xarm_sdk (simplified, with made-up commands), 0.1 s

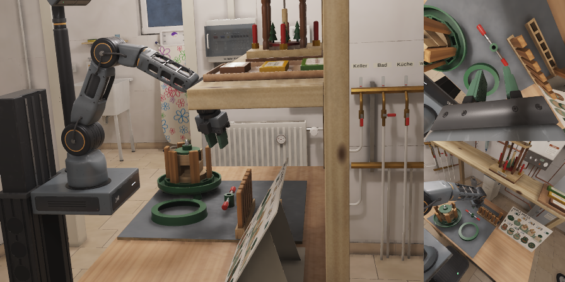R 530 0 246, 14 25 -96, 89 -45 2, 34. Base. Camera 875 -1728 657, -20 95 -22, 98 19 -6
arm.set_servo_cartesian([530.3, -0.4, 245.7, 179.0, -16.9, 63.7])
arm.set_gripper_position(306)
base.move(0.0, 0.0, 0.0)

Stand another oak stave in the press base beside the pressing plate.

arm.set_servo_cartesian([557.6, -31.3, 235.6, 178.7, -17.6, 54.3])
